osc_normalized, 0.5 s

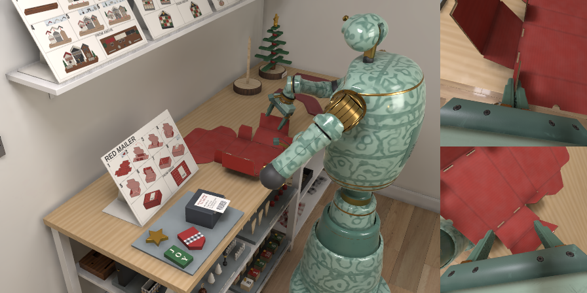R 444 -115 149, 36 5 -93, 86 -39 31, 83. L 337 115 47, 57 6 -82, 5 -100 -4, 2. Base. Camera -249 1543 1143, 43 -73 -54, -86 -51 1

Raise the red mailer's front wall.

[0.016, -0.036, 0.037, -0.090, -0.021, 0.295, -0.78, 0.026, 0.001, 0.022, -0.016, 0.147, -0.001, 1.00, 0.000, 0.000, 0.000]
